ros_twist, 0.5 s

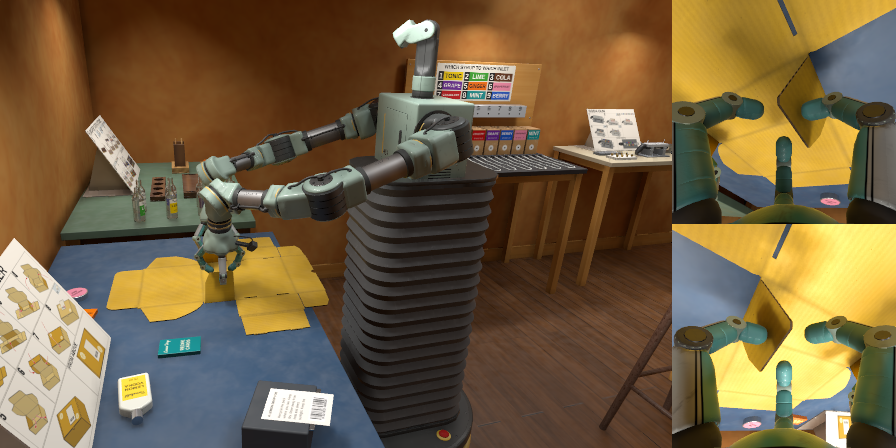R 614 -96 59, 0 17 -99, 1 99 17, 43, tips 0 -27 133, 26 15 132, -26 15 132. L 614 76 60, -1 -17 -98, 0 98 -17, 42, tips 0 27 133, 26 -15 133, -26 -15 132. Base. Camera 693 1283 660, -29 -89 -35, -95 30 5

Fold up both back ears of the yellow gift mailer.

right_twist: {linear: {x: -0.002, y: 0.054, z: -0.064}, angular: {x: 0.28, y: -0.01, z: 0.00}}
right_gripper: {position: 0.046}
right_thumb: {thumb_x: 0.000, thumb_y: -0.005, thumb_z: 0.001}
right_index: {index_x: 0.000, index_y: 0.000, index_z: 0.000}
right_middle: {middle_x: 0.000, middle_y: 0.000, middle_z: 0.000}
left_twist: {linear: {x: -0.003, y: -0.055, z: -0.062}, angular: {x: -0.28, y: 0.00, z: 0.00}}
left_gripper: {position: 0.046}
left_thumb: {thumb_x: 0.000, thumb_y: 0.005, thumb_z: 0.000}
left_index: {index_x: 0.000, index_y: 0.000, index_z: 0.000}
left_middle: {middle_x: 0.000, middle_y: 0.000, middle_z: 0.000}
cmd_vel: {linear: {x: 0.000, y: 0.000}, angular: {z: 0.000}}
